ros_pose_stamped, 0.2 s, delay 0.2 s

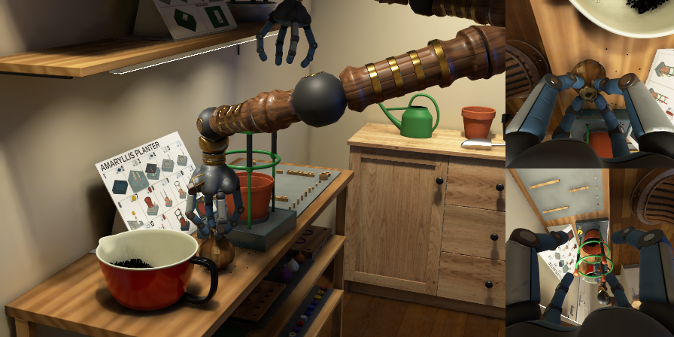R 816 -324 495, 5 25 -97, -57 80 18, 109, tips 0 -65 179, 64 0 179, 0 64 179, -64 0 179. L 821 188 116, 0 0 -100, 76 65 0, 34, tips 0 24 178, 27 0 179, 0 -29 178, -25 0 178. Base. Camera 117 1671 775, 36 -89 -29, -93 -37 0
right_pose: {position: {x: 0.8158, y: -0.3240, z: 0.4955}, orientation: {x: -0.291, y: 0.948, z: 0.114, w: 0.062}}
right_gripper: {position: 0.1092}
right_thumb: {thumb_x: 0.0000, thumb_y: -0.0646, thumb_z: 0.1790}
right_index: {index_x: 0.0644, index_y: 0.0000, index_z: 0.1786}
right_middle: {middle_x: -0.0004, middle_y: 0.0642, middle_z: 0.1789}
right_ring: {ring_x: -0.0641, ring_y: 0.0000, ring_z: 0.1788}
left_pose: {position: {x: 0.8207, y: 0.1880, z: 0.1161}, orientation: {x: 0.419, y: 0.908, z: 0.000, w: 0.001}}
left_gripper: {position: 0.0339}
left_thumb: {thumb_x: 0.0000, thumb_y: 0.0245, thumb_z: 0.1779}
left_index: {index_x: 0.0275, index_y: 0.0000, index_z: 0.1792}
left_middle: {middle_x: -0.0003, middle_y: -0.0291, middle_z: 0.1781}
left_ring: {ring_x: -0.0245, ring_y: 0.0003, ring_z: 0.1782}
base: {forward: 0.0000, left: 0.0000, turn_left: 0.000}

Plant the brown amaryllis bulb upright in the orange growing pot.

right_pose: {position: {x: 0.8155, y: -0.3236, z: 0.4960}, orientation: {x: -0.291, y: 0.948, z: 0.114, w: 0.062}}
right_gripper: {position: 0.1094}
right_thumb: {thumb_x: 0.0000, thumb_y: -0.0641, thumb_z: 0.1790}
right_index: {index_x: 0.0640, index_y: 0.0000, index_z: 0.1786}
right_middle: {middle_x: -0.0004, middle_y: 0.0638, middle_z: 0.1789}
right_ring: {ring_x: -0.0637, ring_y: 0.0000, ring_z: 0.1788}
left_pose: {position: {x: 0.8209, y: 0.1874, z: 0.1262}, orientation: {x: 0.419, y: 0.908, z: -0.001, w: 0.001}}
left_gripper: {position: 0.0190}
left_thumb: {thumb_x: 0.0000, thumb_y: 0.0091, thumb_z: 0.1695}
left_index: {index_x: -0.0007, index_y: 0.0009, index_z: 0.1640}
left_middle: {middle_x: 0.0011, middle_y: -0.0034, middle_z: 0.1642}
left_ring: {ring_x: 0.0000, ring_y: 0.0003, ring_z: 0.1636}
